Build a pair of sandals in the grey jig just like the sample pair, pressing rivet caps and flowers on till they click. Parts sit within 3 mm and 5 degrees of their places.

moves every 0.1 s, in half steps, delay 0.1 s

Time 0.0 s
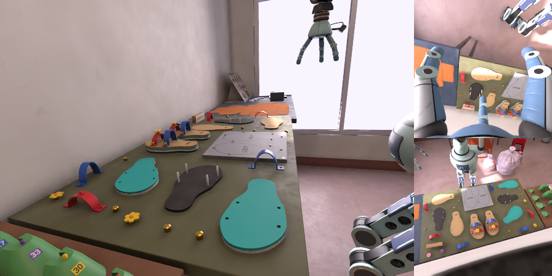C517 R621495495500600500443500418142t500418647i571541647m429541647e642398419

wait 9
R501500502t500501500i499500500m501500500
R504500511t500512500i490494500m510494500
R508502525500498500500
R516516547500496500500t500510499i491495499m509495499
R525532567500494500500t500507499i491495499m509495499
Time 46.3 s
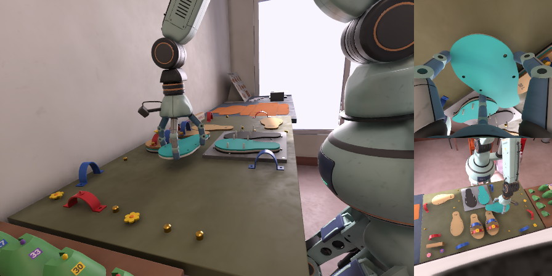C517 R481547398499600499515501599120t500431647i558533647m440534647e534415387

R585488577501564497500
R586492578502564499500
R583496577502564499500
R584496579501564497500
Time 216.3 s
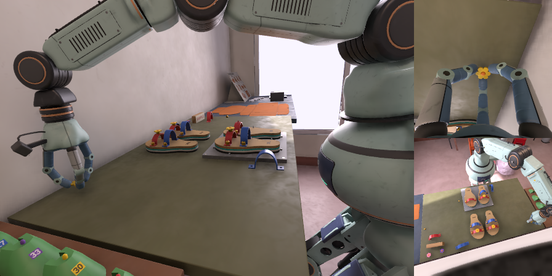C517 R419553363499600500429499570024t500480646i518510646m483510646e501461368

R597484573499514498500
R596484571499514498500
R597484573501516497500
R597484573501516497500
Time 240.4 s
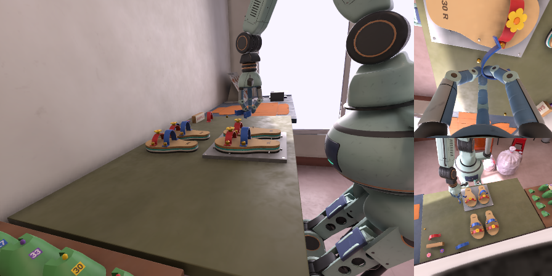C517 R541541467500600499423501564001t500491646i509504647m493503646e572407429

R513544588502518499500
R515544586503518501500
R513542576503514501500
R511540564502512499500
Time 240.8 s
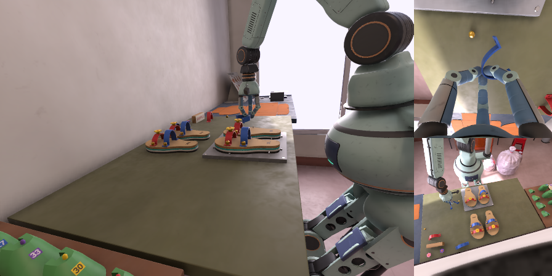C517 R544550486500600499432501573001t500491646i509504647m493503646e568417444

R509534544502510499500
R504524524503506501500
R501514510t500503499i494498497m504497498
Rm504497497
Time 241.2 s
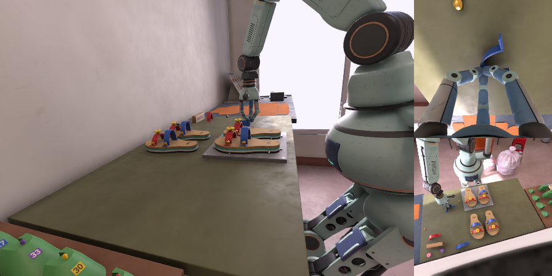C517 R545555492500600500436500577000t500491646i507503646m495503646e567421449

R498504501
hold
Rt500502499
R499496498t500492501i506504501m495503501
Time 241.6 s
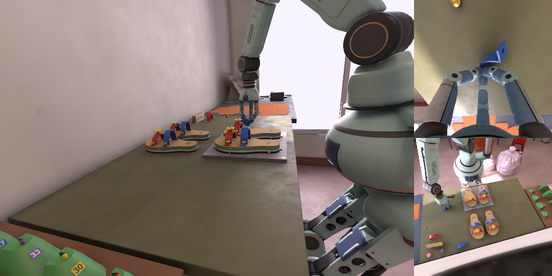C517 R545556493500600500436500577000t500492646i505502645m494503646e567422450

R499490498t500480502i523514503m478513503
R500486500t500464501i530518502m471516502
R500484500i530518500m470517500
R497484499500502500500t500480499
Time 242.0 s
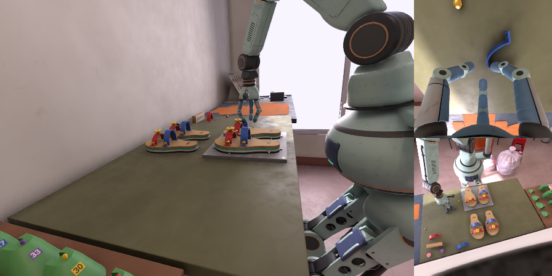C517 R545554493500600500436500577048t500465648i526515648m474515648e568421449

R494488500
R489492499500502500500
R487496498500504500500
R482498496500506500500
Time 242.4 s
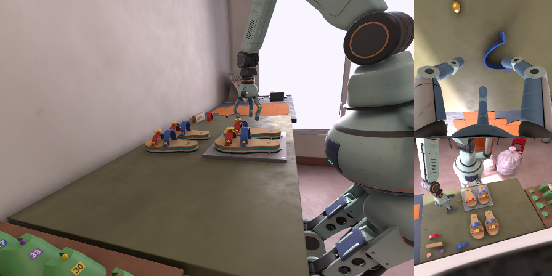C517 R543551492500600500437500578078t500453647i541524646m459523647e568419447

R477500495499506498500
R475500496500506500500
R473500496500506500500
R473500496500506500500
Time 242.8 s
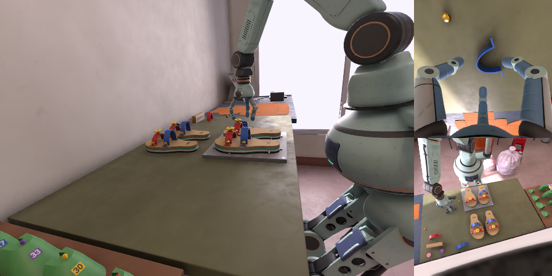C517 R538551491500600500441500581078t500453647i541524646m459523647e566420446

R473502495500508500500
R473502495500508500500
R473500496498506501500
R475498496500506500500
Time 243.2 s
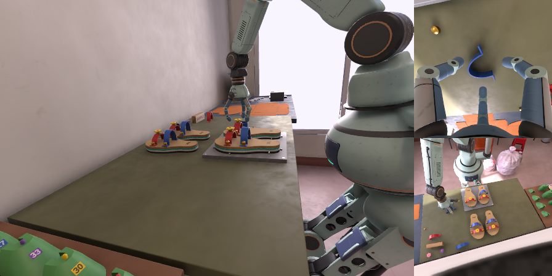C517 R531551490501600500446501584078t500453647i541524646m459523647e563422446

R478500497500506500500
R480500496501506502500
R482500498501504502500
R489500498500502500500
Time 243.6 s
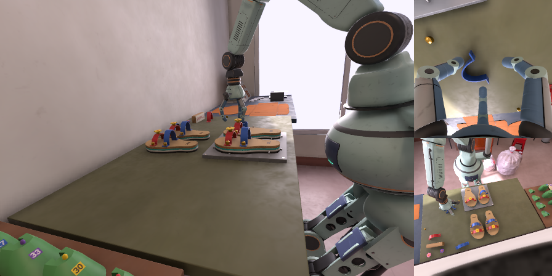C517 R527551490500600500449500586078t500453647i541524646m459523647e561423445

R494500500500502500500
hold
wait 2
R498502501
R495504504498502501500
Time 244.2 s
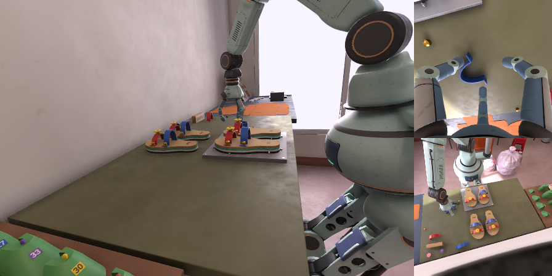C517 R526551490500600500450500587078t500453647i541524646m459523647e561423445

R494506506498504501500
R494506506500504500500
R497506503
R500508500
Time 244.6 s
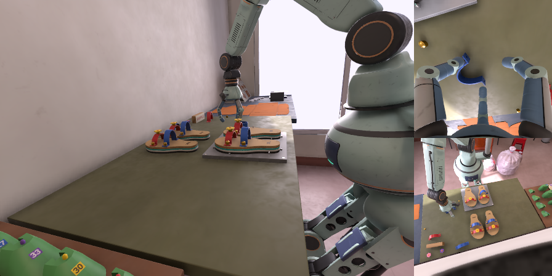C517 R525552491500600499452500588078t500453647i541524646m459523647e560425446

R500508500
R500506500
R500506500
R500506500
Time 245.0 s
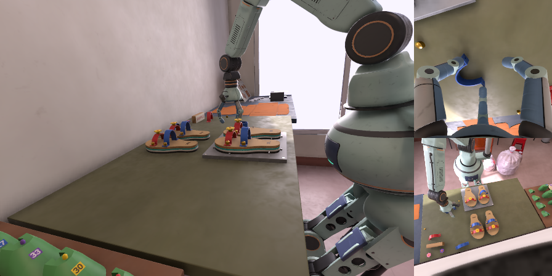C517 R525554491500600500452500588078t500453647i541524646m459523647e559426447

R500500500
hold
hold
hold
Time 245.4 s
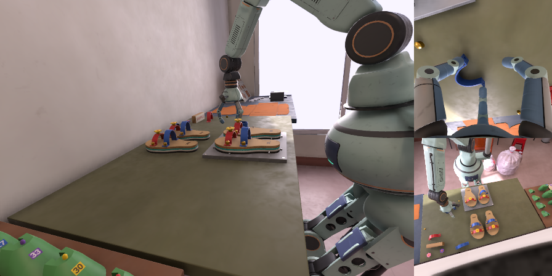C517 R525554491500600500452500588079t500453647i541524646m459524647e559426447

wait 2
R497500499
R496502499
R494502500
R492502501
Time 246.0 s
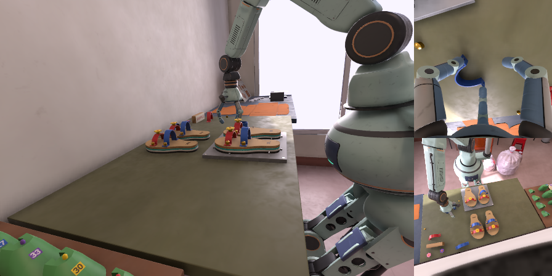C517 R524554491500600500452500588079t500452647i541524646m459523647e559426447

R492502501
R489504499
R489504499
R489506499
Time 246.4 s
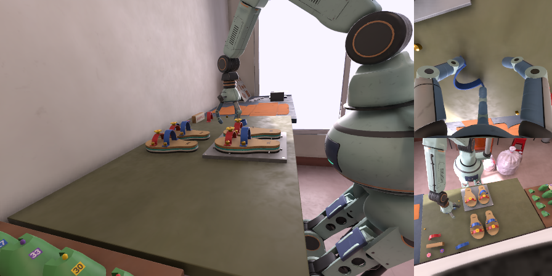C517 R522554491500600500452500588078t500452647i541524646m459524646e558427447

R490508501
R492508501
R494506500
R494508500
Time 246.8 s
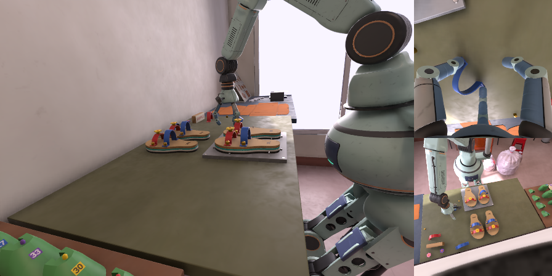C517 R520556491500600500452500588079t500452647i541524646m459524647e557428447

R496508501
R498508501
hold
R500502500
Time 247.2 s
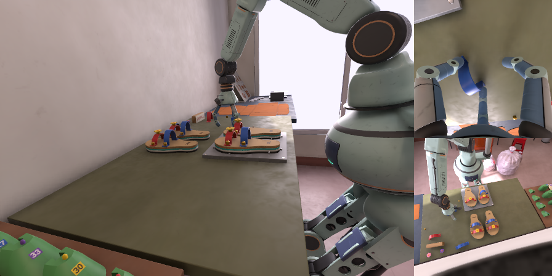C517 R519557491500600499452500588079t500452647i541524646m459524647e556429448

hold
hold
R500490500
R500478500
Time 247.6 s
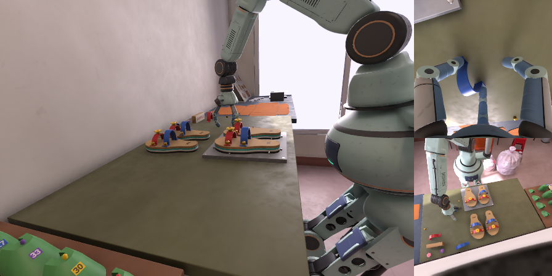C517 R519557491500600500452500588079t500452647i541524646m459524647e556429448

R500464500
R500456500
R500460500
R500468500
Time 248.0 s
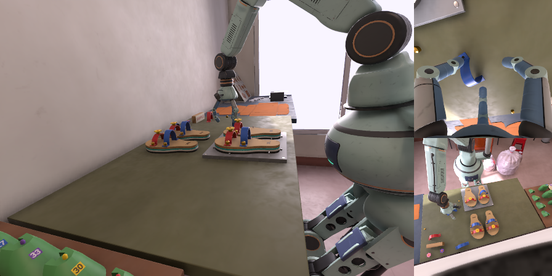C517 R519549491500600500452500588079t500452647i541524646m459524647e559424445

R500482500
R500494500
hold
hold
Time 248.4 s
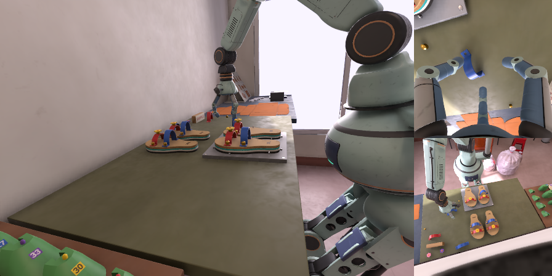C517 R519546491500600500452500588079t500452647i541524646m459524647e560423444

R503500501500498500500t500512500i490494500m510494500
R504500501500492500500
R507498502500484500500t500512500i490494500m511494500
R512498504500478500500t500513500i490494500m511494500
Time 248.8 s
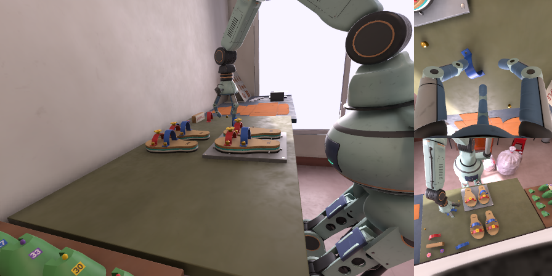C517 R520546491500600500448500586060t500463647i533519647m467519647e560423444

R515498506500474500500t500504499i497498499m504498499
R515498506500470500500t500513495i484491494m516491494
R516498505500468500500t500503500i496498500m504498500
R518500504500468500500
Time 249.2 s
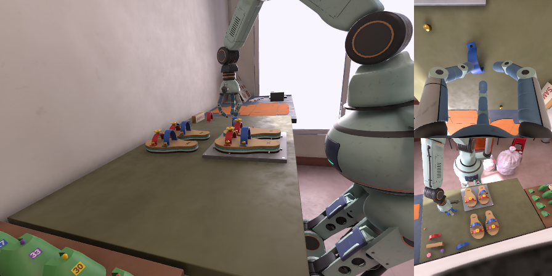C517 R523546492500600500432500573034t500474644i522513644m479512644e561422444

R516500505500470500500t500502500i497498500m503498500
R512500504502476499500t500515494i482489492m518489491
R508500504502482499500t500499501i501500501m499501501
R504500501500490500500
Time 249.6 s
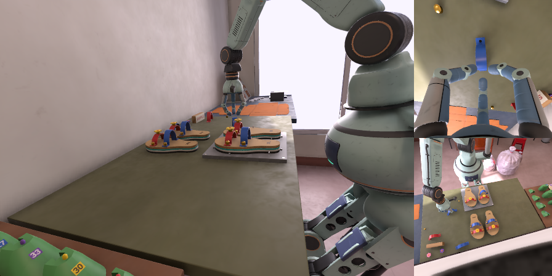C517 R527546493500600500417500556014t500483643i512507642m488507642e563421445

hold
hold
hold
Rm499500500
R501502502500498500500
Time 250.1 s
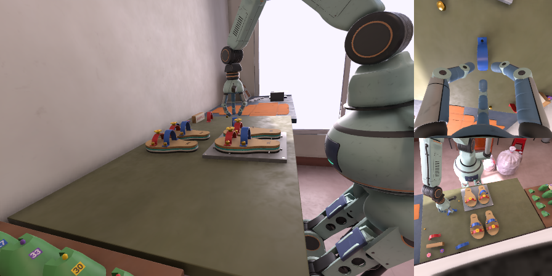C517 R527546493500600500416500555036t500474647i523513647m478513647e563421445

R501506502500496500500
R501512502500494500500
R500516500
R500516500
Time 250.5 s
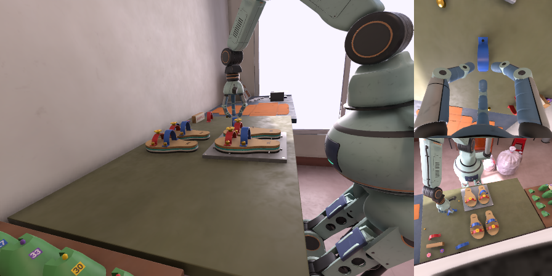C517 R527547493500600500415500552036t500474647i523513647m477513647e563422445

R500512500
R500508500
R500506500
hold
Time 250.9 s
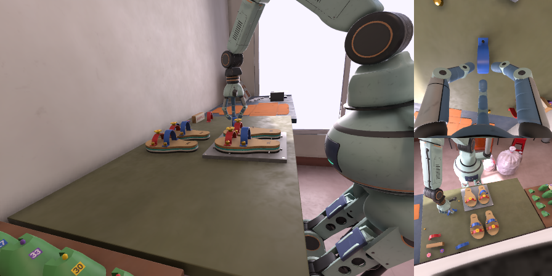C517 R527550493500600500415500552036t500474647i523513647m477513647e562423447

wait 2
Rt500506500i496498500m505497500
hold
Rt500506500i495498500
Rt500503499i498499499m502499499
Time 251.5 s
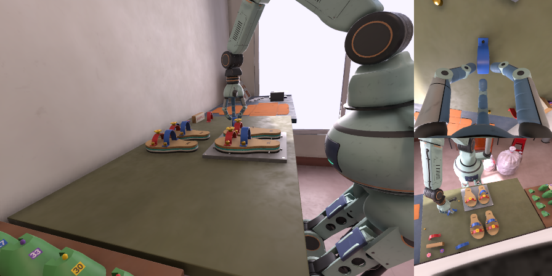C517 R527550493500600500415500552028t500479647i520511647m481511647e562423447

Rt500504498i496498498m504498498
Ri496497498
Rt500503499m503498499
hold
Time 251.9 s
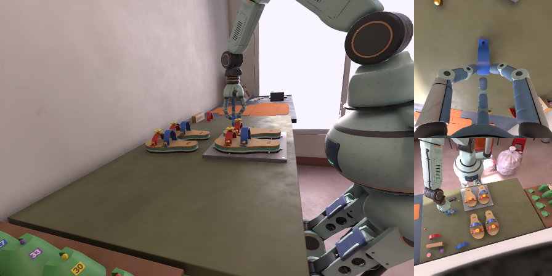C517 R527550493500600500415500552022t500481646i518511646m485509645e562423447

hold
R500488500i498497499
R502476499
R504466492
